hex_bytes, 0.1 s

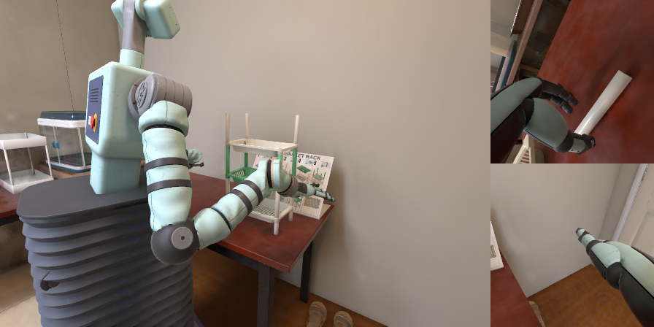R 190 297 711, 13 79 60, 99 -11 -8, 24, tips 47 87 63, 22 118 84, 4 129 85. L -394 468 1403, -14 97 -22, 85 0 -53, 45, tips 13 -11 105, 20 -71 106, 6 -67 106. Base. Camera 1109, 0 24 97, 100 -2 0

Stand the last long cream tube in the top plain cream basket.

800800800800800800B398008008008008008008008008008157F884580080080089A7FF7F180080080080080081F800800800800
